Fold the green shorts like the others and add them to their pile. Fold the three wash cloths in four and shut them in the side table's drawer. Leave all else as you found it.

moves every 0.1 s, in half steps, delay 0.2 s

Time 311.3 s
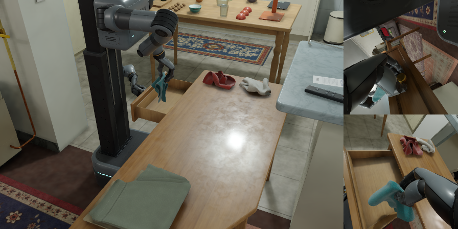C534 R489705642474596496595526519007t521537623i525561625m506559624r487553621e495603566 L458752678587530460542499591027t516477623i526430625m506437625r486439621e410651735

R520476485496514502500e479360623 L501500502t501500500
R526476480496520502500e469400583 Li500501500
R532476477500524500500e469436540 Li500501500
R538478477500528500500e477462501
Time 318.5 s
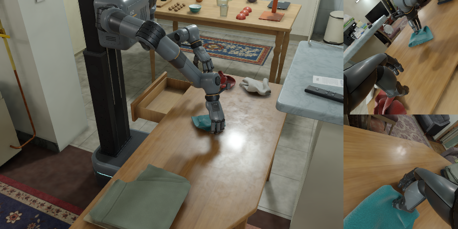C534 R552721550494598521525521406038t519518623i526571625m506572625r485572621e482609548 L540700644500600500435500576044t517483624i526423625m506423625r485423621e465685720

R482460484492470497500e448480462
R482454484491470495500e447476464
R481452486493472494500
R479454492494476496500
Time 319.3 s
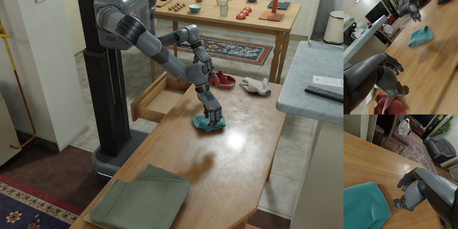C534 R544704543495600507560509420034t517521624i526572625m506572625r485572621e464599536 L540700645500600500435500576044t517483624i526423625m506423625r485423621e465685720

R501500502500500500500
R501500502
hold
R499500503
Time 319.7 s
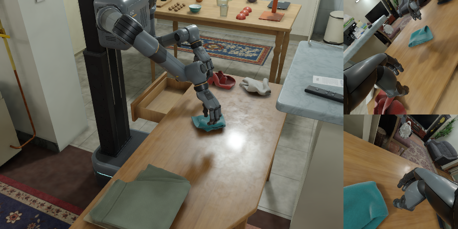C534 R544702543495600507562509422034t517521624i526572625m506572625r485572621e462598535 L540701644500600500435500576044t517483624i526423625m506423625r485423621e465685720

R499500512499494498500
R496500526499488498500
R492504536497484497500
R491504545497478497500
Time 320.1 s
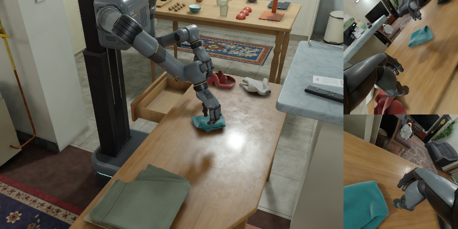C534 R543702545495600506565508424034t517521624i526572625m506572625r485572621e461599535 L540700644500600500435500576044t517483624i526423625m506423625r485423621e465685720

R489506551497474497500
R488506553496472495500
R488510553496470495500
R490512552498470495500e494510496
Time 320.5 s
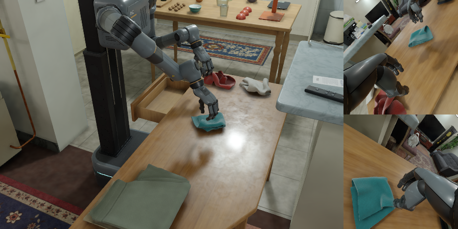C534 R541703554497600503576504435034t517521624i526572625m506572625r485572621e460599534 L540700644500600500435500576044t517483624i526423625m506423625r485423621e465685720

R492520552497470493500e502514499
R492528547497472493500
R492536543497474493500
R494540536498476495500
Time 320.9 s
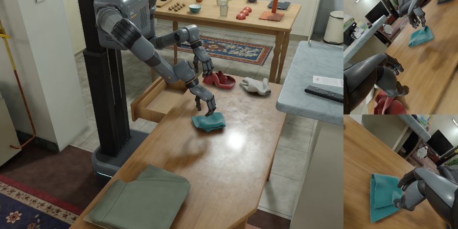C534 R539707564501600499589498454034t517521624i526572625m506572625r485572621e460602534 L540700644500600500435500576044t517483624i526423625m506423625r485423621e465685720

R494538527499480494500
R496530521500486496500
R499518512
R500506504500498500500
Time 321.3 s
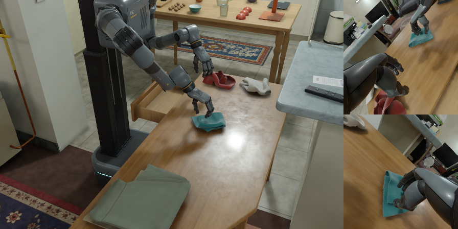C534 R538715571506600498595494469034t517521624i526572625m506572625r485572621e461609534 L540700644500600500435500576044t517483624i526423625m506423625r485423621e465685720

R501500502
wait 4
R503498501
hold
R501500502
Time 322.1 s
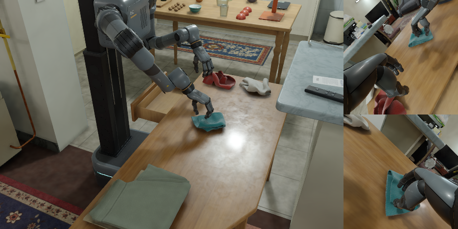C534 R538716572506600498595493471034t517521624i526572625m506572625r485572621e461611534 L540700644500600500435500576044t517483624i526423625m506423625r485423621e465685720

hold
hold
R501498502500492500500t500503500i500499500m500499500r500497500
R501496502500484500500t501513498i499494499m500496499
R502494499498478501500t500504500i500498500m500499500
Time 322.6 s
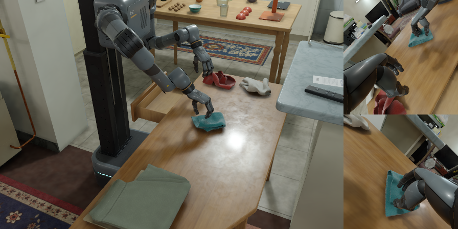C534 R538716572506600498596494471034t517521624i526572625m506572625r485572621e461611534 L540700644500600500435500576044t517483624i526423625m506423625r485423621e465685720

R502494499499472503500t501513497i499493499m500495499e489482496
R503492501501468502500t499495500i500501500m500499500
R503492501501464502500
R502492499499462503500
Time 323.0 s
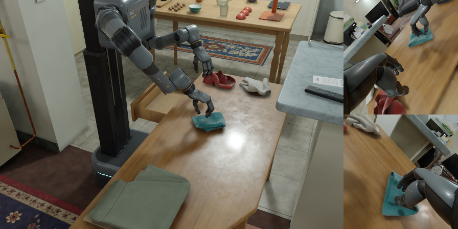C534 R538714572506600499599494490020t518531623i525567624m506568624r485570621e460609533 L540701644500600500435500576044t517483624i526423625m506423625r485423621e465685720

R502494499500462504500
R502496499502462504500t500499501
R503496501501462502500
R503496501499464503500
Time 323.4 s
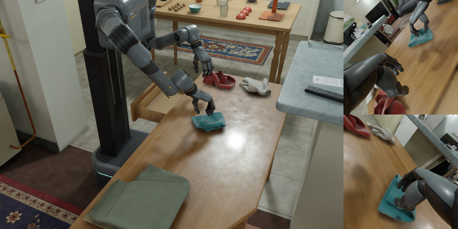C534 R538713571503600500598497521028t516524623i526569624m506568624r485570621e457606532 L540700644500600500435500576044t517483624i526423625m506423625r485423621e465686720

R503496501499464503500
R503496501501462502500
R502498499502462504500
R504498498501462502500
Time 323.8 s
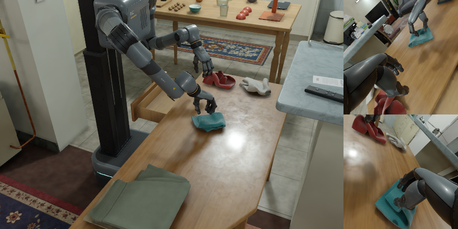C534 R538712571502600500588498548028t516524624i526569624m506568624r485570621e457606532 L540700644500600500435500576044t517483624i526423625m506423625r485423621e465686720

R503500501501462502500
R501502502501462502500
R503502501500464500500
R502502499500464500500
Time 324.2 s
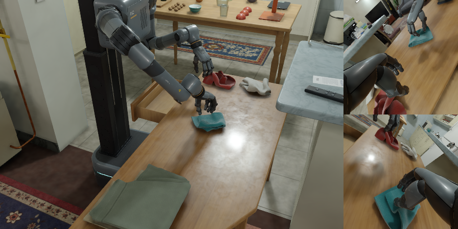C534 R539712571501600500573499568028t516524624i526569624m506568624r485570621e459607533 L540700644500600500435500576044t517483624i526423625m506423625r485423621e465686720

R502504499500462500500
R502506499500462500500
R502504499502462499500
R502504499502462499500
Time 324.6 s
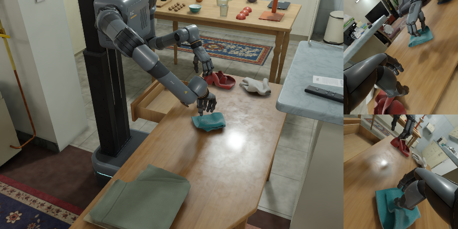C534 R539713570501600500551499586028t516524624i526569624m506568624r485570621e462610534 L540700644500600500435500576044t517483624i526423625m506423625r485423621e465686720

R502508499500464500500
R502508499500464500500
R502508499500462500500
R502510499500462500500
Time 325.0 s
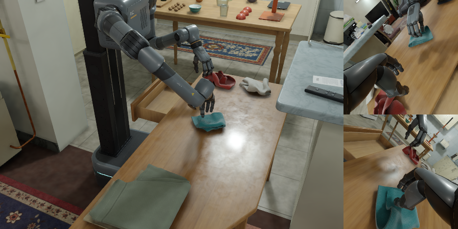C534 R539714570501600502522498598028t516524624i526569624m506568624r485570621e468615537 L540700644500600500435500576044t517483624i526423625m506423625r485423621e465686720

R502510499500462500500
R502508499500466500500
R502508499500470500500
R500508500500476500500
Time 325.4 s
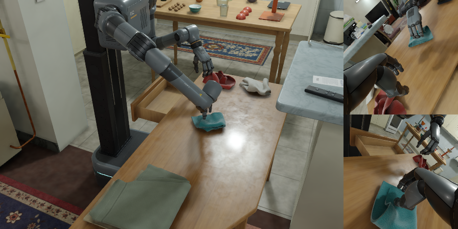C534 R539716569501600502497498600028t516524624i526569624m506568624r485570621e473618541 L540700644500600500435500576044t517483624i526423625m506423625r485423621e465686720

R500506500501482502500
R500504500499490503500
R501502502498496501500
hold
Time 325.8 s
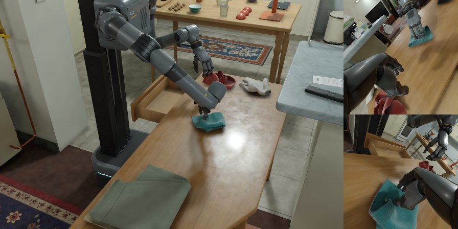C534 R539717569500600503481497598028t516524624i526569624m506568624r485570621e477621544 L540700644500600500435500576044t517483624i526423625m506423625r485423621e465686720

hold
R500508500
R499514503
R500518504
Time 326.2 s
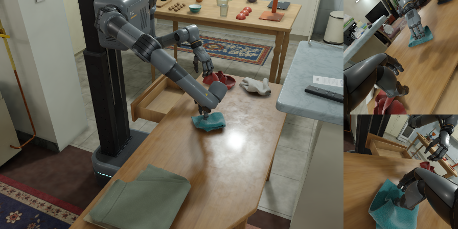C534 R539717569500600502480498598028t516524624i526569624m506568624r485570621e478621545 L540700644500600500435500576044t517483624i526423625m506423625r485423621e465686720

R500516504
hold
R501502502
hold
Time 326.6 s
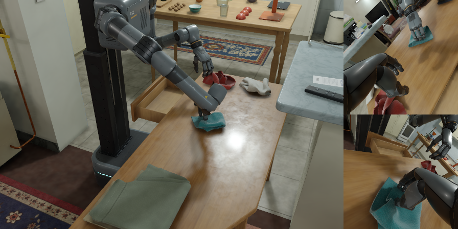C534 R539721569500600502480498598028t516524624i526569624m506568624r485570621e478623546 L540700644500600500435500576044t517483624i526423625m506423625r485423621e465686720

R501502502
hold
R501502502t501500499
R501504502
hold
R501504502m500501501
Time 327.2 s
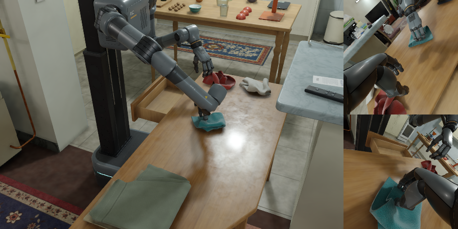C534 R539721569500600502480498598028t517524623i526569624m506568624r485570621e478624546 L540700644500600500435500576044t517483624i526423625m506423625r485423621e465686720

R501506502t500503500m500500501r500495500
R499506503t500509499i500496500m500498500
R499506503t501514497i499493499m500496499
Rr500497500
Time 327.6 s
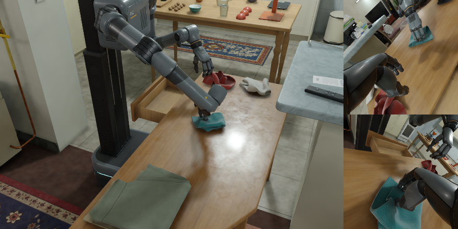C534 R539722569500600502480498598025t517526623i525568624m506568625r486566621e478624546 L540700644500600500435500576044t517483624i526423625m506423625r485423621e465686720

Rt500506499i500496499m500497499r500497500
Rt500499501i500499500m500498500r500497500
Rt499496502i500501501r500497500
Rt499496502r500497500
Rt499496501r500497500
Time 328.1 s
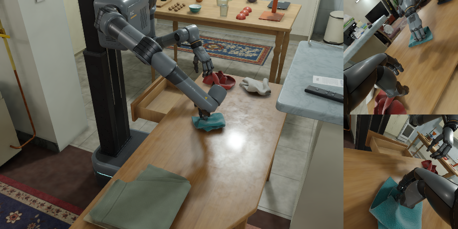C534 R539722570500600502480498598013t518535622i525563624m506564624r486562621e478625546 L540700645500600500435500576044t517483624i526423625m506423625r485423621e465686720

Rr500497500
Rm500499500
hold
R501504497t500497501i500501500m500500501r500501500
R500504496m500501501r500504500
R500504496498500501500t500497501r499506500
R500504496r500502500
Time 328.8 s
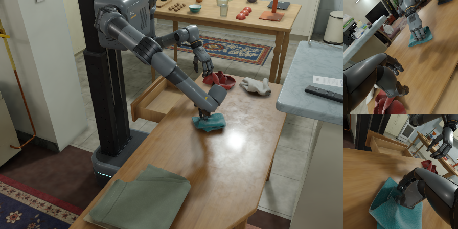C534 R539722569500600502480498598016t517532623i525564624m506564624r486560621e478625546 L540700645500600500435500576044t517483624i526423625m506423625r485423621e465686720

R501504497497500499500t500505499i500497499m500498499r500497500
R501506497t501514496i499493498m500495498
R500504496t502524491i499487496m500492497
R500504496496500502500t503527488i499485495m500491497r500498500
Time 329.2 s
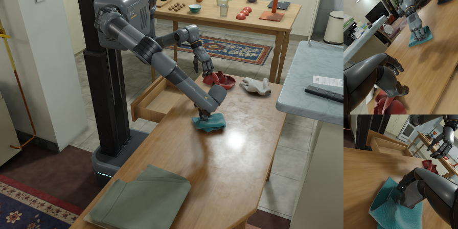C534 R539722569500600501480499598014t517533623i525563624m506564624r486562621e478624546 L540700645500600500435500576044t517483624i526423625m506423625r485423621e465686720

R500504496i499487495r500498500
R501504497496500500500t503520490i499487495m500493498r500498500
R500504496t503521490i499486495m500492498r500497500
R500504496496500500500
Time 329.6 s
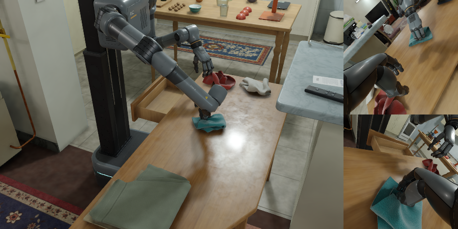C534 R540722568500600500480500598000t518543620i525559623m506560623r486559621e478624546 L540700645500600500435500576044t517483624i526423625m506423625r485423621e465686720

Rt503522490i499485495m500491497r500497500
Rt503522489
R499506498t503523489i499484494m500491497r500498499
Rm500490496r500497499
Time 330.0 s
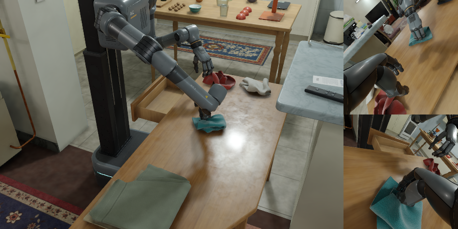C534 R540722568501600498480502598000t518542621i525558624m506560624r487557622e478624546 L540700645500600500435500576044t517483624i526423625m506423625r485423621e465686720

hold
R502504499t503524488i499484493
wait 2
R500500500
R501494497500504500500i499483493
R502488495500508500500
R501480493500510500500
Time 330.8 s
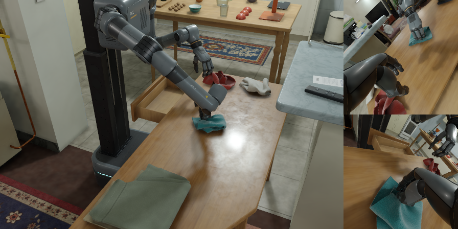C534 R540722567500600498480502598000t518542621i525558624m506560624r487554621e478623546 L540700645500600500435500576044t517483624i526423625m506423625r485423621e465686720

R501472493502510499500m500489496
R501468493503512501500
R502470495503512501500
R504474494502510499500t503525488r500499500
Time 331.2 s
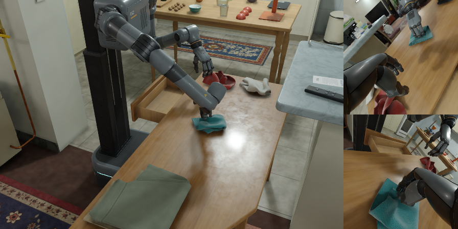C534 R540718566501600498487502599000t517542621i524558624m506559624r487554621e476620544 L540700644500600500435500576044t517483624i526423625m506423625r485423621e465686720

R502478495500508500500
hold
Ri499483493
Rm500488495
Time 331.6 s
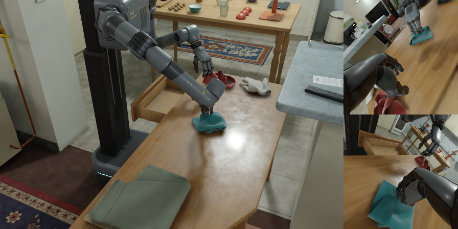C534 R540711564500600499495501600000t517542621i525558624m506559625r487553621e473616541 L540700644500600500435500576044t517483624i526423625m506423625r485423621e465686720

R501500502t504525487i499482493
hold
Rt504526487r500499500
hold
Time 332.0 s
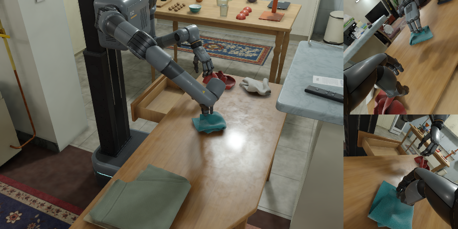C534 R540711564500600499495501600000t517542621i524558624m506559625r487553621e473616541 L540700644500600500435500576044t517483624i526423625m506423625r485423621e465686720

Ri499482492m500488495 Li500501500m500501500r500501500
R501496497500504500500 L499502494500498500500t500495500i499505500m500505500r500505500
R503490492500510500500 L496502480500496500500
R507484486500516500500r500499500 L491502465500492500500i499506500m500505500r500505500e515504485
R509480481500520500500 L487502451500490500500t499500500i500501500m500501500r500504500e527502488
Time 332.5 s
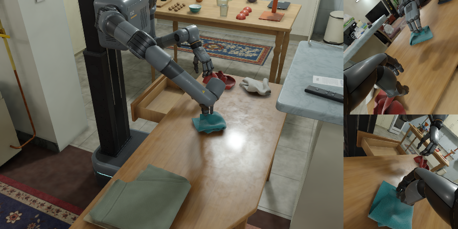C534 R540711564500600499497501600000t517542622i524558624m506559625r487552621e473616541 L539701643500600500435500576039t517481624i526426625m506425625r485425621e465686719

R510478478500526500500 L486504443500488500500t500491498i500506499m500503499e527504477
R512476477500530500500 L485508437500488500500t500498500i500501500m500502500e532502473
R511474475500532500500 L485508435500486500500t501493499i500505499m500503499e546500475
R509474476500532500500 L484508433500486500500t501486497i499508498m500505499e550498474
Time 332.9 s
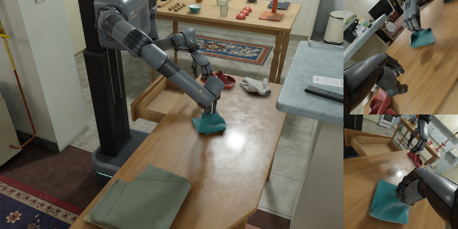C534 R542706559500600500514500599000t517542622i524558624m506559625r487551621e470613538 L537701632500600500429500570029t517476623i526431624m506429624r485430621e470686716

R508478479500530500500 L485510435498486501500t500502500i500499500m500500501e545498467
R509480481500530500500 L487512436498486501500m500499501e548496466
R508482483500532500500 L487512436500486500500e556492464
R507484486500532500500 L488512438500486500500e557486462
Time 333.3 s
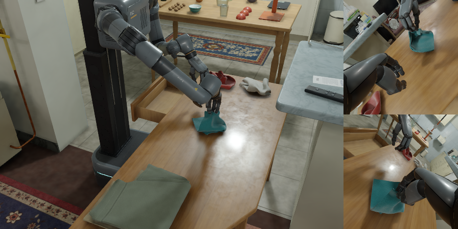C534 R544701554500600500536500593000t517543622i524558624m506559625r487551621e465610536 L534703617500600500422499562020t517469622i525434624m506432624r485430621e479686710

R504486489502532499500t504526487 L488512438497486499500t500501501e556484458
R504488489502532499500 L489514439497486499500e554482454
R502492490500526500500m500488495 L489516439498484496500e551478452
R501492493498518501500i498481492 L490516441498484496500e547474447
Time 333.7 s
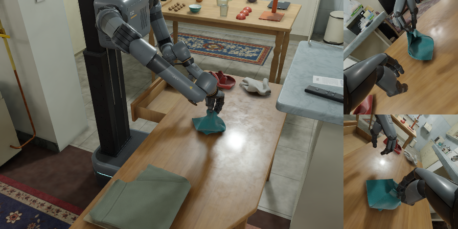C534 R546698551500600501558499582000t517543621i524557624m506559625r487551621e460606533 L531706603500600500415500553029t517477623i526431624m506430625r485430621e491684703

R500494496500512500500 L491518440496484495500e529480441
R500494496500510500500 L492518442496482495500e503488437
R501496497500510500500t505527486m500487494 L492520442496482495500e488490433
R500496496500510500500r500499500 L490522443498484495500e491484434
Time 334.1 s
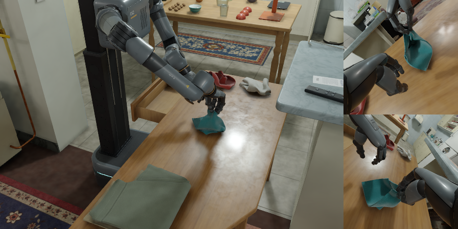C534 R546696549500600501569500573000t516543622i524557625m506559625r487551621e457604532 L530710588504600499408504540029t517476624i526430624m506430625r485430621e500679688

R501496497500510500500 L492522447498484495500e503476437
R502496499498510501500 L494520452496486495500e510472443
R500498500498508501500 L498518461496488495500e509474450
R501500502500506500500 L498514470498490496500e504478459
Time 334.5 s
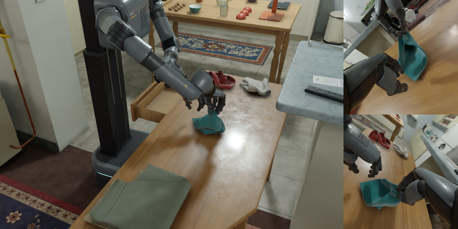C534 R546695548500600501573499568000t516543622i524557625m506558625r487550621e456603532 L528714578508600499405508530029t517476624i526430624m506430625r485430621e500676678

R501500502500504500500 L499508483499494498500e501484471
L499504494
hold
hold
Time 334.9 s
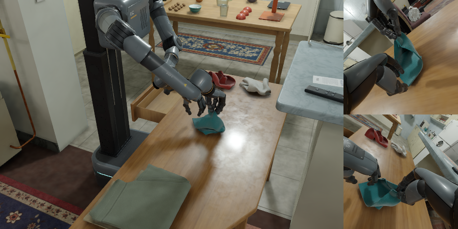C534 R546695547500600501576500565000t516543622i524557625m506558625r487550621e455602532 L528717572510599498403511524029t517476624i526430624m506430625r485430621e501671670

hold
hold
L502508499
L503518497499498498500e504492489
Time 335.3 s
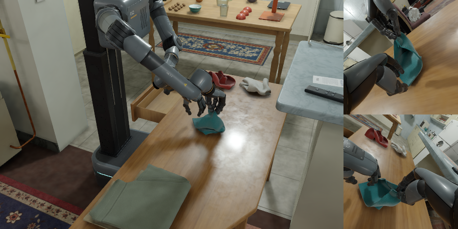C534 R546695548500600500576500565000t516543622i524557625m506558625r487550621e455602532 L528717572510599498403511524029t517476624i526430624m506430625r485430621e501671670

L502524495498498496500e513484485
L504526494498498496500e515482485
L504524494497498497500e509484485
L503518497e503490486
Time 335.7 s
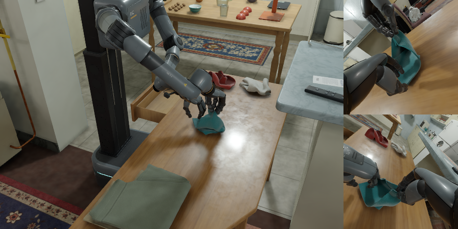C534 R546695548500600500576500565000t516543622i524557625m506558625r487550621e455602532 L529721570513599498403513523029t517476624i526430624m506430625r485430621e503669668

L502510499e500494489
L501504502500500500500
L501500502
hold
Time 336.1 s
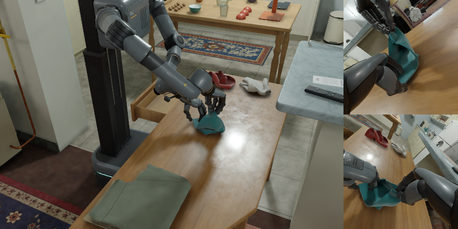C534 R546695548500600500576500565000t516543622i524557625m506558625r487550621e456602532 L529724569513599497403514522029t517476624i526430624m506430625r485430621e504667667

hold
L501502502
hold
L501504502
L501504502
L501504502
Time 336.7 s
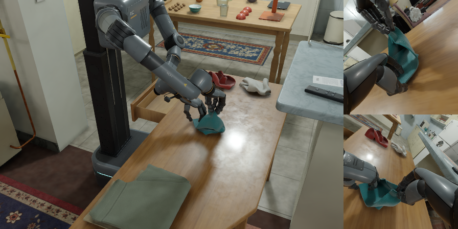C534 R546695548500600500576500565000t516543622i524557625m506558625r487550621e455602532 L529724569513599497403514522029t517476624i526430624m506430625r485430621e504667667

L501504502
L501504502
L501504502
L501504502
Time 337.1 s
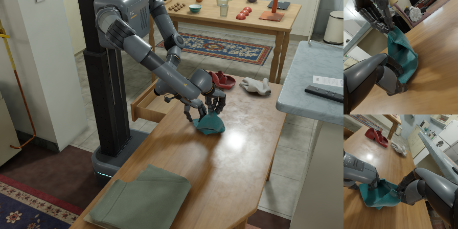C534 R546695548500600500576500565000t516543622i524557625m506558625r487550621e455602532 L529725569513599497403514522029t517476624i526430624m506430625r485430621e504667667

L501504502m500499500
hold
hold
Lt500496499i500501500m500501500r500505500
